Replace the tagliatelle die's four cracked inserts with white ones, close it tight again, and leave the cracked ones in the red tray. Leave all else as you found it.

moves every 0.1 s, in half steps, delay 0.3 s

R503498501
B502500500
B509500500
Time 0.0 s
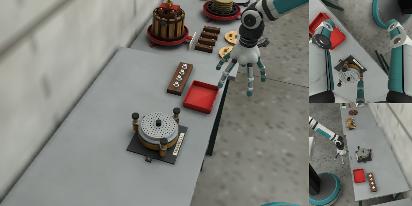C543 R584683480500600500461500408158t500410647i585472647m553573647r447573647l415472647e649558432

B518499500
B527499500
B535499500
B541499500
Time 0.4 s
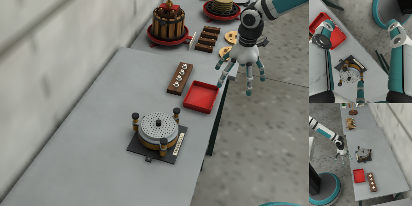C543 R581682481500600500461500408158t500410647i585472647m553573647r447573647l415472647e646558434

B545499500
B547498500
B549498500
B548498500
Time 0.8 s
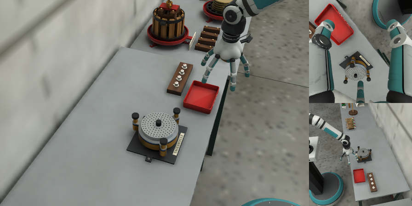C543 R565683488500600500461500408158t500410647i585472647m553573647r447573647l415472647e631558441

B546499500
R504498498 B542499500
B537499500
B530499500
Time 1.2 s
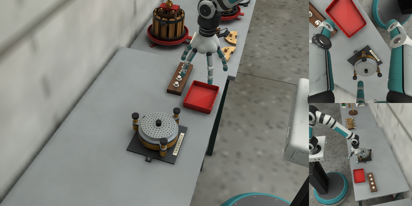C543 R546683497500600500461500408158t500410647i585472647m553573647r447573647l415472647e612558450

B521499500
B512500500
hold
hold
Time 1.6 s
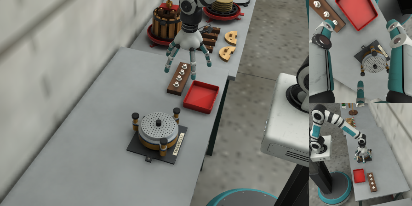C543 R534683503500600500461500408158t500410647i585472647m553573647r447573647l415472647e600558455

hold
hold
hold
hold
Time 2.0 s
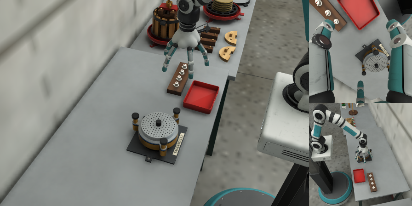C543 R534682503500600500461500408158t500410647i585472647m553573647r447573647l415472647e599558455

hold
hold
R500508487500520500500t500502500i498501500m499498500r501498500l502501500
R497516472500544500500t500506500i494502500m497495500r503495500l506502500
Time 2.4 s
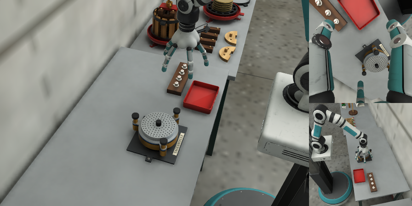C543 R533683503500600500461500408158t500410647i585472647m553573647r447573647l415472647e599558455

R495518469501570502500t500509500i492503500m495493500r505493500l508503500
R498514474501590502500t500510500i491503500m494492500r506492500l509503500
R500512478500598500500t500509500i490503500m494492500r506492500l510503500
R500512478498602501500t500507500i490503500m494491500r506491500l510503500
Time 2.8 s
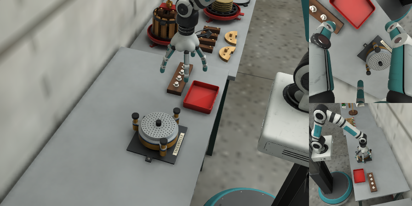C543 R532686499500600500436500424152t500416647i580474647m550568647r450568647l420474647e598558454

R498514479498602501500t500506500i490503500m494491500r506491500l510503500
R498514479500602500500t500505500i490503500m494491500r507491500l510503500
R498514479500602500500t500506500i490503500m493491500r507491500l510503500
R501514479500602500500t500507500i490503500m493491500r507491500l510504500
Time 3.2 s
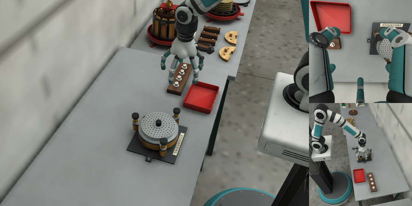C543 R531689494500600500401500488128t500426647i568478647m542557647r458557647l432478647e596559454

R501514479500602500500t500508500i490504500m493491500r507491500l510504500
R499514480501602502500t500508500i489504500m493491500r507491500l511504500
R499514480501602502500t500509500i489504500m493491500r507491500l511503500
R499514480498602501500t500509500i489503500m493491500r507491500l511503500
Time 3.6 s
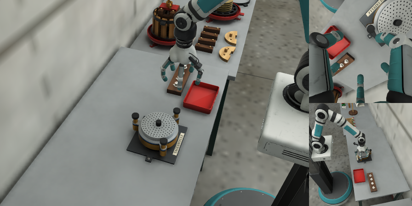C543 R530692489501600500420500560105t500435647i556482647m534547647r466547647l444482647e595559453

R499516480498602501500t500509500i489503500m493490500r507490500l511503500
R498516483500602500500t500509500i489504500m493490500r507490500l512504500
R500516482500602500500t500510500i488504500m493490500r507490500l512504500
R500516482501602502500t500511500i494502500m496495500r503495500l506502500
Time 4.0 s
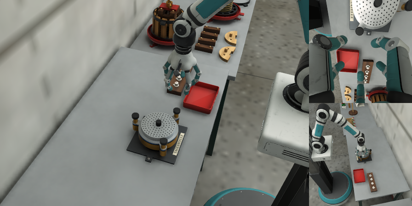C543 R529696485500600500483500599080t500446647i544486647m526536647r474536647l456486647e593560452

R500518482501602502500t500511499i494502499m497496499r503496499l505502499
R499518485500602500500t500511499l504501499
R499520485498602501500t500506500
R500520487500602500500t500505500m499499500r501499500
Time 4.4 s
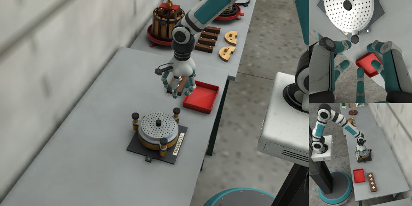C543 R529700481500600501555499583058t500458647i534489647m520528647r480528647l466489647e590561452

R502520486500602500500t500501500i499500500
R500524487501598502500t500506498i491503497m494492497r506492497l509503497
R501532488501572502500t500501500i499500500m500499500r500499500l500500501
R501536493500544500500t500504499i495501498m497496498r503496498l505502498
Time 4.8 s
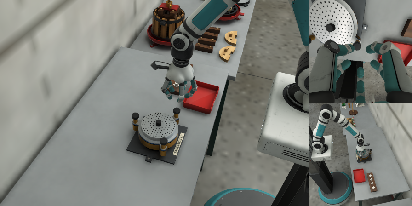C543 R528704478501600500597499522050t500466647i531490646m519526646r481526646l470490646e587563452

R503524496500520500500t500500501i504499502m503503502r497503502l496499502
Rm502503501r498503501l497499501
hold
hold
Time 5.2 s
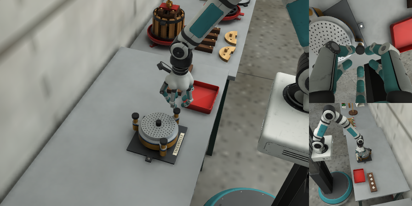C543 R528711476501600500599499484042t500469646i527491645m517523645r483523645l473491645e582565453

hold
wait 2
R504498503
hold
hold
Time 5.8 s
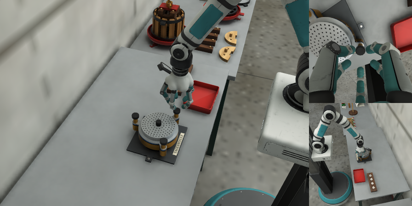C543 R528711476500600500599500485048t500468647i530490647m519526646r481526646l470490647e582565453

hold
R504512500
R504528500t500502500i498500500m499499500r501499500l502501500
R503538501t500505500i494502500m497496500r503496500l505502500
R503540501t500508500i491503500m495493500r505493500l508503500
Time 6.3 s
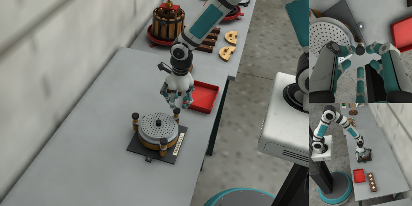C543 R528711476500600500599500485048t500468647i530490647m519526646r481526646l470490647e582566454

R503534501t500510500i489503500m494491500r506491500l510503500
R503524501t500505500i494502500m497496500r503496500l505502500
R503512501t500505500i495502500m497496500r503496500l505502500
Rt500504498i494502497m497496498r503496498l507502497
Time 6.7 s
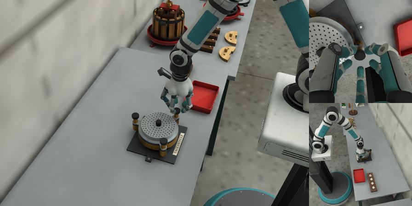C543 R528720476501600500599499485037t500474647i524492647m516522647r484522647l475492647e576570456

Rt500512494i483505490m490487491r510486491l518506490
Rt500519489i474508482m485480484r516479483l527508482
R503498501500494500500t500520488i473509481m485479483r516477482l529509480
R503496501500458500500r516478483l528509481
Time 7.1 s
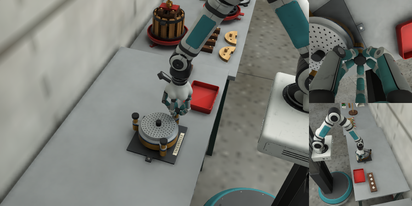C543 R528722476500600500599500485027t500479647i519494647m512517646r487517647l479493647e575571456

R504496500500416500500i474508482
R505496502500396500500t500517490i476507484m487482486r514481485l525508483
R505496502500394500500t500519488i474508481m485480484r515478483l527509481
R505496502499394498500
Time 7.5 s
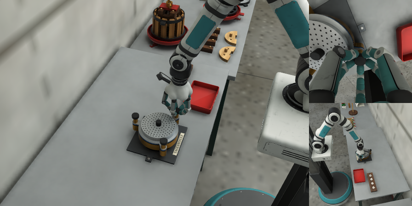C543 R528722476500600500600500506024t500480646i518495646m511515645r488516645l480494646e575571456

R505496502499392498500
R505496502500392500500i474508482m486480485
R505496502500392500500
R505496502500392500500
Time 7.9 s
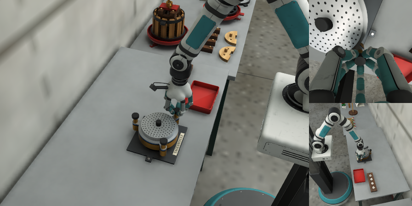C543 R528722476500600500567500574023t500480646i518494646m511515645r488516645l480494646e575571456

R505496502500392500500
R505496502500392500500
R505496502500392500500
R506496503500394500500
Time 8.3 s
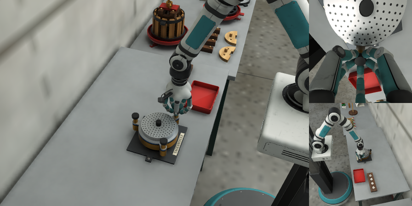C543 R528722476500600500494500600023t500480645i518494646m512515645r488516645l481494646e575571456

R506496503500394500500
R506496503500392500500
R506496503502392499500
R505496502502392499500
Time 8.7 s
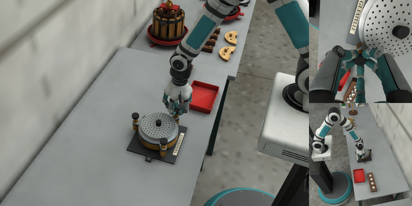C543 R528722475499600500425499566024t500480645i518494646m512515645r489517645l481494646e575571456

R504496503500392500500t500518489i473507482m485480484l527507482
R505496504499392498500
R504496503502392499500
R504496503500394500500
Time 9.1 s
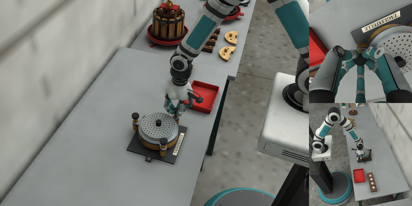C543 R528722475499600500400499492024t500481645i518495646m512516645r489517645l481494646e575571456

R504496503500394500500
R504496503500392500500
R504496503501392502500
R504496503500392500500
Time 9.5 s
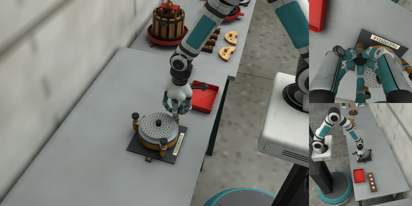C543 R528722475500600499435500424024t500481645i518495646m511516645r488517645l481494646e575571457

R504496503500392500500
R503496501500392500500t500517491i476506485m487482487r514479485l526507484
R503496501501394502500t500508496i488503494m494491495r506490494l512503494
R504496500501394502500t500500499i500501500m500500501r500500501l500501500
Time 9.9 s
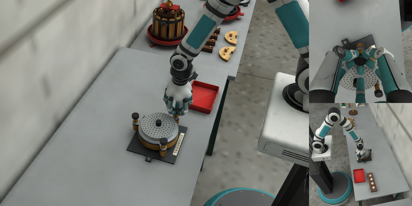C543 R528722476500600499509499400024t500480645i518495646m511516645r488516645l480494646e575571457

R504496500500420500500t500500499i501500500m500501500r500501500l499500500
R503496501500462500500t500500499m501501500r500501500
R503498501t500500499i500500499r500501499l500501499
Rt500499499i501500499m501501499r500502499l499500499
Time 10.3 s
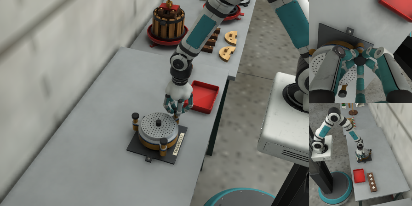C543 R528722476500600500576500435026t500478646i519494646m512516646r487517646l479493647e575571456

Rt500495500i506498500m503504500r497505500l495499499
R503498501500504500500t500491501i510496500m505507501r496507501l492498500
R503498501500536500500i508497501
R501498502500578500500t500496501m503504501l496499501
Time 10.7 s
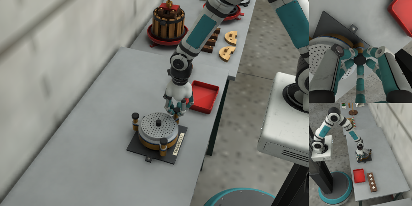C543 R528722476500600500581500442029t500477645i521494646m512518645r486519645l477492646e575571456

R503498501500600500500r499501500
R503498501500606500500m501501500
R502498499500606500500
R500498500500606500500
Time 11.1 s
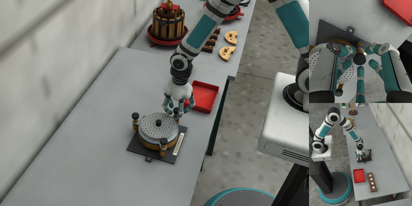C543 R528722476500600500554500416045t500469646i529491647m517524646r483525647l470490647e575571456

R503500501500606500500
R503500501500606500500
R503498501500608500500
R503498501500608500500
